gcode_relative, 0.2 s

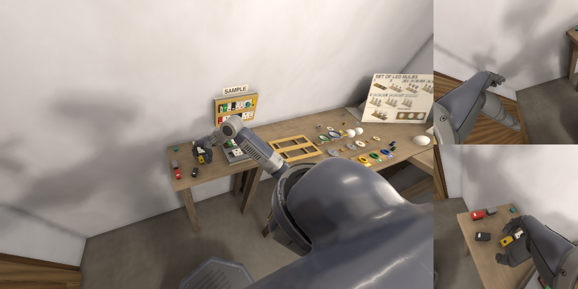R 489 -237 74, -6 14 -99, 94 35 0, 51, tips 15 14 125, 24 80 125, 6 80 126, -10 41 66, -21 39 60. L 389 322 314, 0 0 -100, -100 0 0, 96, tips 15 12 123, 21 -106 124, 4 -106 125, -13 -107 122, -28 -104 102. Base. Head -35 45. Camera 99 -46 587, 59 -40 -70, -57 -82 0

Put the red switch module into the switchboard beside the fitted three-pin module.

T1 G91 G1 X8.0 Y38.5 Z-0.8 A-2.7 B-0.8 C-11.3 S51.5
